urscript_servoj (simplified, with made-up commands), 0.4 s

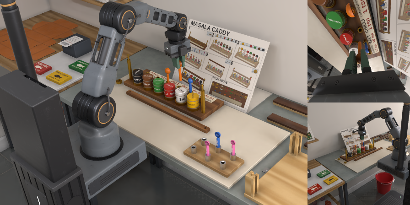R joints -6 27 93 0 60 -69, 542 52 187, 0 -1 -100, 97 -25 0, 13. Torso joints 504. Base. Camera -656 -1101 1096, 56 62 -55, 70 -71 -9
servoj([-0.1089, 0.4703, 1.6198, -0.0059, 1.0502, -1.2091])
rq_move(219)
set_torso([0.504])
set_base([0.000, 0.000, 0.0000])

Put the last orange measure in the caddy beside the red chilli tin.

servoj([-0.1522, 0.5725, 1.5731, -0.0028, 0.9868, -1.4032])
rq_move(254)
set_base([0.000, 0.000, 0.0001])
